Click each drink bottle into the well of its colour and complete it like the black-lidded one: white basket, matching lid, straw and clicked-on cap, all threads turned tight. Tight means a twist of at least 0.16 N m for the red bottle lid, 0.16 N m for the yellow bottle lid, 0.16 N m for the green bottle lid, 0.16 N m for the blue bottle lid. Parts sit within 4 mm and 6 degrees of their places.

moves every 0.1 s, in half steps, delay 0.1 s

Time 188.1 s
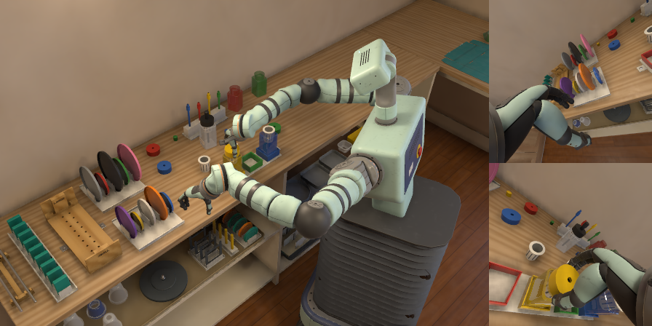C543 R487807597498600499470501595051t512506604i520570605m506571605e555760621 L463792511500600500594500466060t513497604i520425605m506424605e541739456

R506498500501498498500t500498500i500503500m500502500
R506498500503490497500t500495500i500507500m500506500
R506496500501470498500t500494500m500506500
R504496501500448500500t501496500
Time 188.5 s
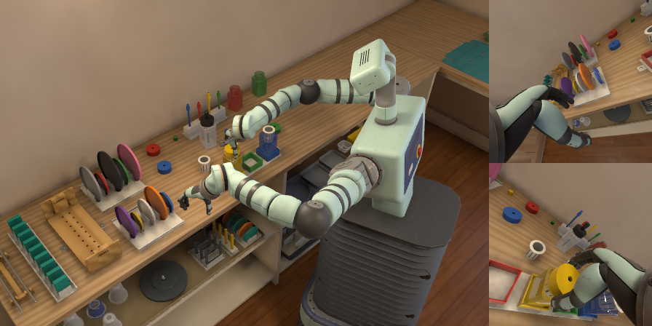C543 R487808597500600500460500592061t512503604i521576605m506576605e555761624 L463792511500600500594500467060t513497604i520425605m506424605e542739456

R505498503500422500500m499502500
R505496503500402500500e516524593
R502496501500396500500
R502496501498394501500
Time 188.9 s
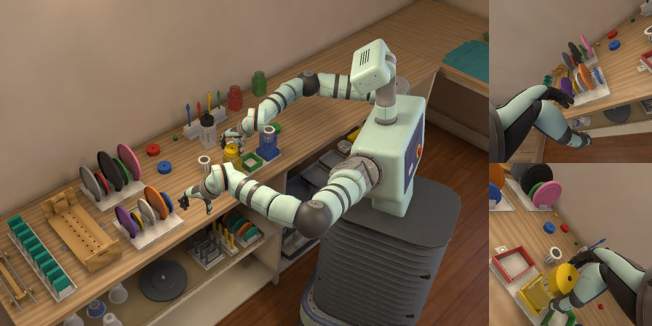C543 R488808597500600501412500547064t513501604i520577605m505578605e558765643 L463792511500600500594500466060t513497604i520425605m506424605e542739455

R502498501498394501500
R502496501500394500500
R502496501500394500500
R502496501498392501500
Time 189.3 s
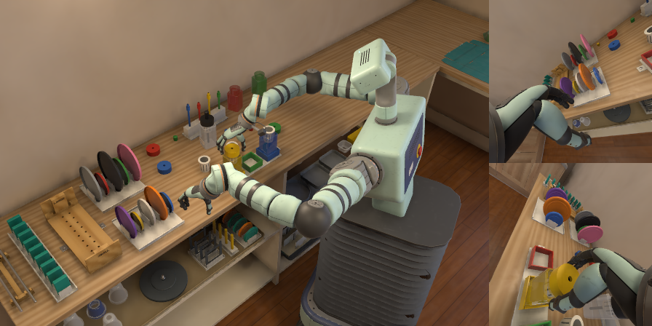C543 R488808597500600501405501468064t513501604i520577605m505578605e563773655 L463792511500600500594500466060t513497604i520425605m506424605e542739455

R501498502498394499500
R501498502498398501500t500503500i500497500m500497500
R502498501498414501500t500505500i500495500m500495500
R504496501498436501500t500505500i500495500m500495500
